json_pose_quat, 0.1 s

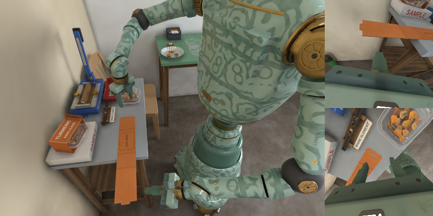R 442 -221 887, 0 -1 -100, -84 -54 1, 61. L 472 167 748, 78 -45 -43, -50 -86 -1, 0. Base. Camera 500 427 1454, -25 -66 -71, -93 37 -2
{"right": {"position": [0.442, -0.221, 0.887], "rotation": [0.006, 0.879, -0.477, 0.001], "gripper": 0.061}, "left": {"position": [0.472, 0.167, 0.748], "rotation": [0.137, 0.815, -0.222, 0.517], "gripper": 0.000}, "base": [0.000, 0.000, 0.000]}

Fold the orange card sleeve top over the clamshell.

{"right": {"position": [0.429, -0.265, 0.881], "rotation": [0.004, 0.933, -0.361, 0.001], "gripper": 0.094}, "left": {"position": [0.472, 0.167, 0.749], "gripper": 0.001}}
